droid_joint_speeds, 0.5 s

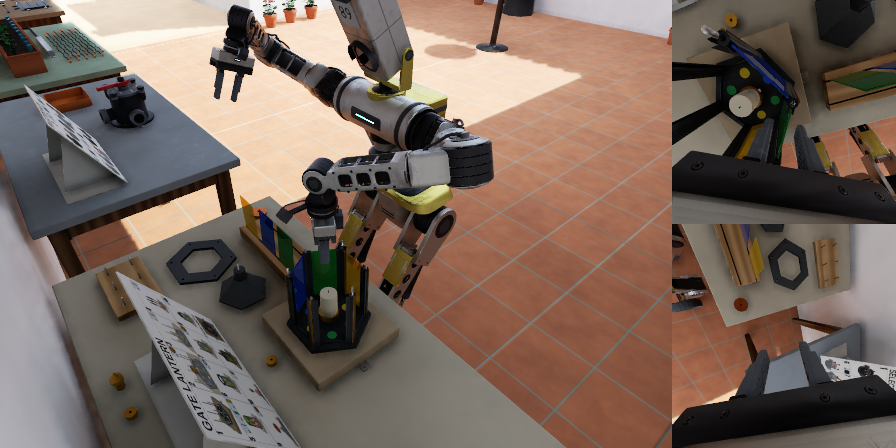R joints 143 80 -99 121 -75 105 -48, 347 -340 387, 39 0 -92, 92 0 39, 42. L joints 121 46 -123 114 -74 73 30, 400 195 188, 0 0 -100, -50 -87 0, 30. Torso joints 356. Base. Camera 838 826 873, -47 -63 -62, -79 61 -1

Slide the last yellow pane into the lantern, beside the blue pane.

[0.00, 0.00, 0.00, 0.00, 0.00, 0.00, 0.00, 0.62, 0.05, -0.40, 0.25, -0.13, 0.21, -0.01, -0.21, 0.72, -0.001, 0.000, 0.000, 0.000]
